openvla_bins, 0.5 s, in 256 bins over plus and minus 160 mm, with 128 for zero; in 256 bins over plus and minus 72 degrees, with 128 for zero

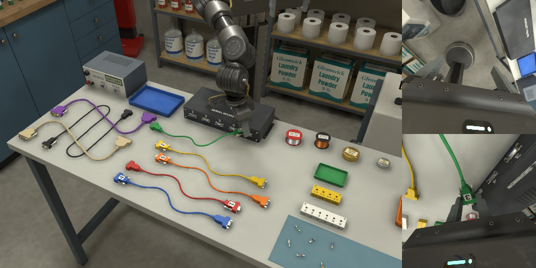R 141 -16 1192, 25 69 68, -25 -64 73, 31. L 299 -422 1248, 3 75 67, -96 20 -18, 110. Camera 861, -3 -75 -67

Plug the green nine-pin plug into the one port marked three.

69 119 153 126 86 91 2 128 128 128 128 128 128 255
